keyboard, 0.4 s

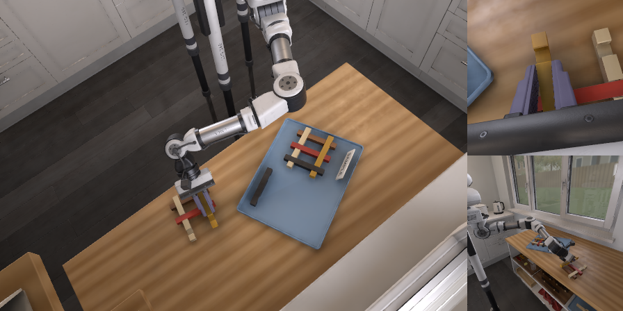R -216 1044 355, 30 71 -64, -91 0 -42, 17. Base. Camera 1092, -11 88 46, 99 13 0

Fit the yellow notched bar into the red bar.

> f5 q1 x7
